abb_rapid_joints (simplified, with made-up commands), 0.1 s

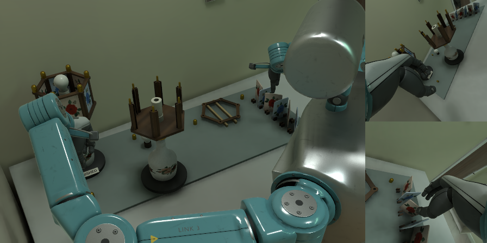R joints 123 93 -127 121 42 -91 109, 387 -547 130, 1 -7 -100, 24 -97 7, 32, tips 15 24 124, 24 70 125, 6 71 125. L joints 102 47 -71 81 104 -77 -25, 579 220 313, 0 0 -100, -50 87 0, 34, tips 15 -22 124, 24 -71 125, 7 -71 125. Torso joints 254. Base. Camera 2 682 927, 43 -67 -60, -86 -51 -5
T_ROB_R: MoveAbsJ [122.6,93.3,-127.2,121.0,42.2,-91.1,109.0], v10, fine, tool0;
T_ROB_R: g_MoveTo 31.8;
T_ROB_R: Set_thumb [15.3,23.7,124.4];
T_ROB_R: Set_index [23.9,70.4,125.0];
T_ROB_R: Set_middle [6.5,70.6,125.4];
T_ROB_L: MoveAbsJ [101.9,46.7,-70.6,81.0,103.7,-77.0,-24.9], v10, fine, tool0;
T_ROB_L: g_MoveTo 34.0;
T_ROB_L: Set_thumb [15.5,-22.3,124.2];
T_ROB_L: Set_index [24.0,-71.4,125.3];
T_ROB_L: Set_middle [6.6,-71.2,125.1];
Set_torso [254.0];
Set_base [0.0,0.0,0.0];

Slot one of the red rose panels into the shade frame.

T_ROB_R: MoveAbsJ [122.1,93.1,-127.5,120.8,41.6,-90.4,109.6], v40, fine, tool0;
T_ROB_R: g_MoveTo 32.1;
T_ROB_R: Set_thumb [15.3,24.2,124.2];
T_ROB_R: Set_index [23.9,70.6,125.1];
T_ROB_R: Set_middle [6.5,70.4,125.2];
T_ROB_L: g_MoveTo 33.9;
T_ROB_L: Set_thumb [15.6,-22.1,124.3];
T_ROB_L: Set_index [24.0,-70.8,125.3];
Set_base [0.0,-0.1,0.0];
